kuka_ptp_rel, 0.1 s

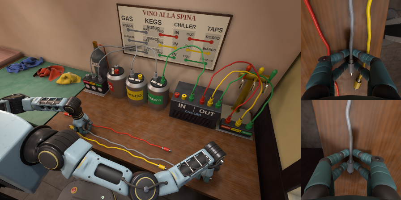R joints -26 64 40 56 64 -86 -39, 231 -734 17, 0 0 -100, 99 -15 0, 4, tips 18 -10 130, 19 10 130, -19 13 131, -19 -14 131. L joints 58 10 -84 98 59 -93 70, 356 -48 16, 0 0 -100, -97 25 0, 3, tips 19 10 130, 19 -10 130, -19 -12 130, -19 14 130. Torso joints 687. Base. Camera -94 -552 806, 70 15 -70, 20 -98 -1

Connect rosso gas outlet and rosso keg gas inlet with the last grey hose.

R: PTP_REL {A1 -0.92, A2 0.37, A3 1.88, A4 0.94, A5 -0.12, A6 -1.52, A7 0.32}
R: GRIP(0.0)
L: PTP_REL {A1 0.72, A2 -0.08, A3 0.96, A4 0.77, A5 0.90, A6 -1.30, A7 0.34}
L: GRIP(0.0)
